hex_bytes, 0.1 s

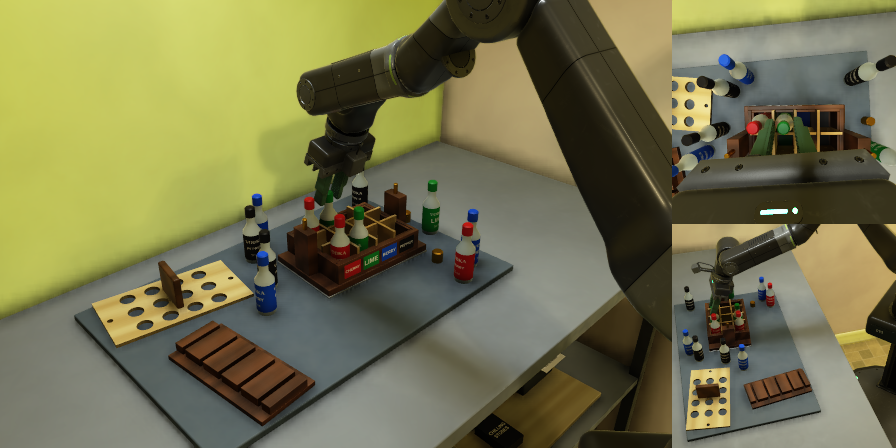R -21 492 1004, -23 94 25, 73 0 68, 27. Base. Camera 621, -1 48 88, 100 2 0

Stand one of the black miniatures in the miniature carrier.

81D7FB7A5800800800B99800800800
